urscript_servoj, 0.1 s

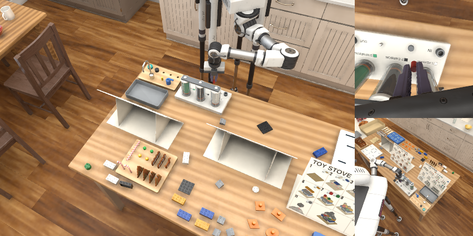R joints -20 95 79 137 78 93 81, 451 -243 985, 0 0 -100, 32 95 0, 11. Torso joints 661. Base. Camera 1521 -589 2249, -56 6 -82, 21 97 -8
servoj([-0.3512, 1.6660, 1.3855, 2.3937, 1.3679, 1.6274, 1.4122])
rq_move(229)
set_torso([0.661])
set_base([0.000, 0.000, 0.0000])

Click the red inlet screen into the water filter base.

servoj([-0.5048, 1.6161, 1.4450, 2.4269, 1.4403, 1.6286, 1.5846])
rq_move(254)
